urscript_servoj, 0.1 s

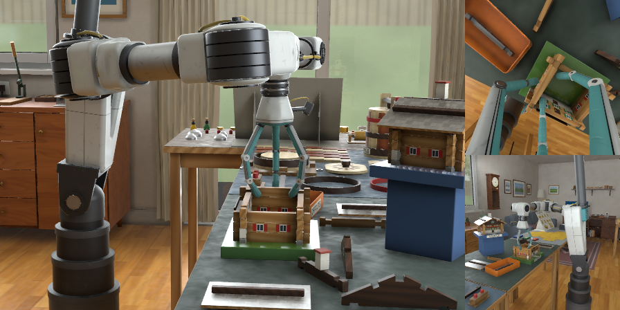R joints 104 40 -93 115 -85 86 -12, 439 -64 98, 2 4 -100, -4 -100 -4, 51, tips 0 -15 200, 35 20 200, -35 20 200. Torso joints 253. Base. Camera 432 -1606 425, -5 99 -16, 100 6 1
servoj([1.8210, 0.6971, -1.6308, 2.0148, -1.4913, 1.5056, -0.2120])
rq_move(180)
set_thumb([0.000, -0.015, 0.200])
set_index([0.035, 0.020, 0.200])
set_middle([-0.035, 0.020, 0.200])
set_torso([0.253])
set_base([0.000, 0.000, 0.0000])

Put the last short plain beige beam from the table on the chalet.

servoj([1.8399, 0.6967, -1.6286, 2.0134, -1.4725, 1.5126, -0.2134])
rq_move(181)
set_thumb([0.000, -0.016, 0.199])
set_index([0.035, 0.020, 0.199])
